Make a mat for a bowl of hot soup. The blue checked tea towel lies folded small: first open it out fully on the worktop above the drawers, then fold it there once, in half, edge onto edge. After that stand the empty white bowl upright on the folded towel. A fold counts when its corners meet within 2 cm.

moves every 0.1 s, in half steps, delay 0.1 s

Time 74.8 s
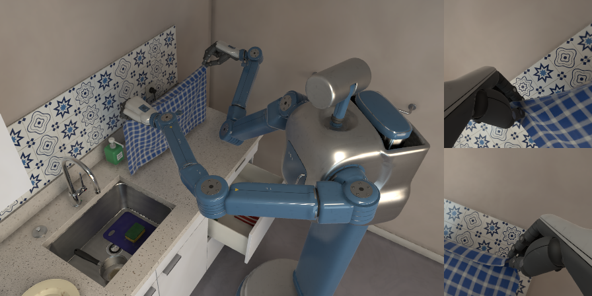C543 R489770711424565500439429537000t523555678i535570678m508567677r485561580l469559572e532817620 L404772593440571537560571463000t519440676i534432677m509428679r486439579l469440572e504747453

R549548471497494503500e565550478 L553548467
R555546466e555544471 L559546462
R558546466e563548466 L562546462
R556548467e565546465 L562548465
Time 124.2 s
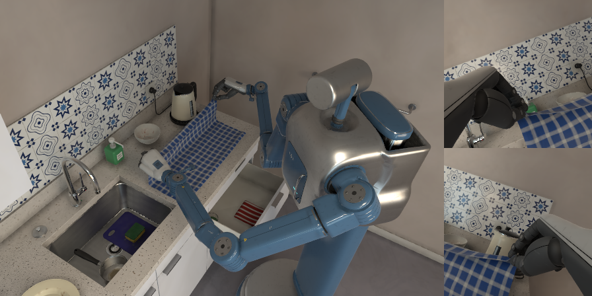C543 R506827712427569500436433538000t522560676i534571677m508568677r485561580l469559572e581841602 L426827577460566563561571464000t521441676i534432677m509431678r486439579l469441572e520792430

R537522479500500503500 L540524479e523528480
R535528480 L535526480501502502500e525534483
R533528480501498502500 L533528480e529538485
R533528480501498502500 L535528480501500502500
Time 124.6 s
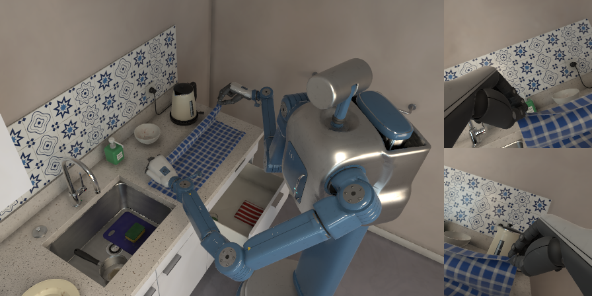C543 R514834707426567500437431537000t522560676i534570677m508568677r485561580l469559572e585843596 L435834572460565564560572464000t521441676i534432677m509431678r486439579l469441572e526799424

R535528480501500504500 L534530478501500502500
R535530480501500504500 L535528480503500503500
R531526481503498503500 L531526481503500503500
R525520486 L525520486503500503500
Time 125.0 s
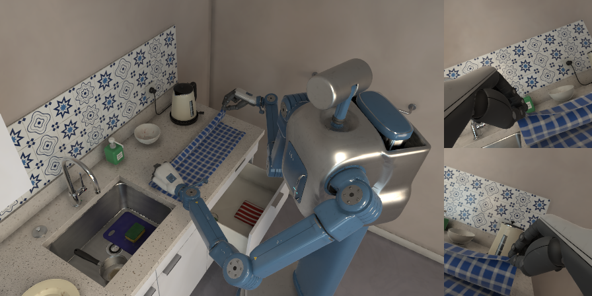C543 R520839703424565502439429536000t522560676i534570677m508568677r485561580l469559572e588844590 L440839569458564564559573465000t521441676i534432677m509431678r486439579l469441572e534808421

R516512491500500503500 L516512491
hold
hold
hold
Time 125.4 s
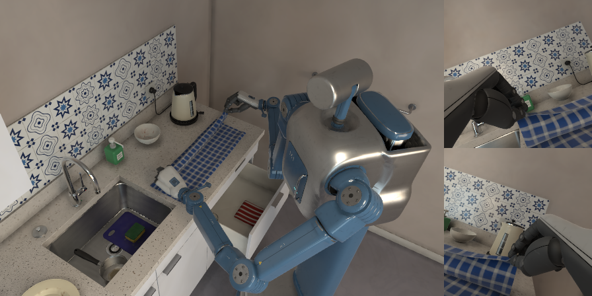C543 R521841703424565502440428536000t522560676i534570677m508568677r485561580l469559572e588845588 L442841568458563565558574466000t521441676i534432677m509431678r486439579l469441572e537812421

hold
R504496499500498500500
hold
hold
